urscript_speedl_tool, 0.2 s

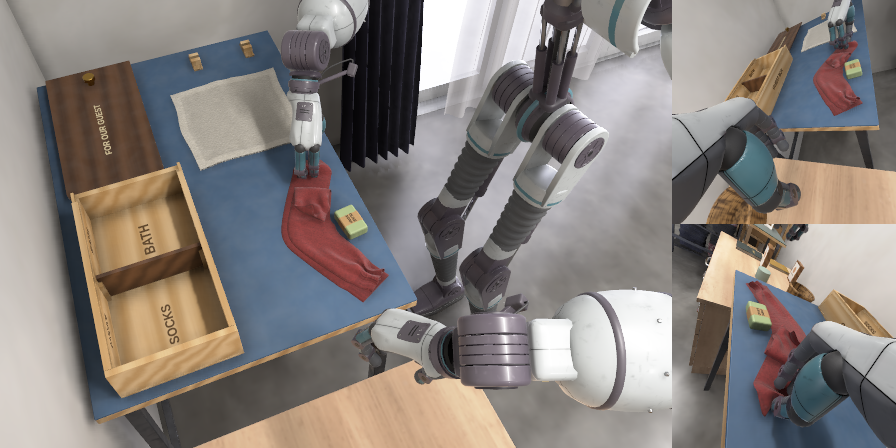R -58 1016 908, 0 100 -7, -12 -7 -99, 11, tips 21 37 153, 30 69 155, 6 69 155. L 98 889 388, 0 100 1, 84 0 -54, 52, tips 21 -22 153, 30 -94 154, 6 -94 154. Camera 1038, 0 80 59, 100 0 0

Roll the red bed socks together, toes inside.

speedl(in_tool([0.000, 0.000, 0.000, 0.00, 0.00, 0.00]), a=5) # right
rq_move(252) # right
set_thumb([-0.002, 0.014, 0.002]) # right
set_index([0.000, -0.016, 0.001]) # right
set_middle([0.000, -0.015, 0.000]) # right
speedl(in_tool([0.000, 0.000, 0.000, 0.00, 0.00, 0.00]), a=5) # left
rq_move(143) # left
set_thumb([0.000, 0.000, 0.000]) # left
set_index([0.000, 0.000, 0.000]) # left
set_middle([0.000, 0.000, 0.000]) # left
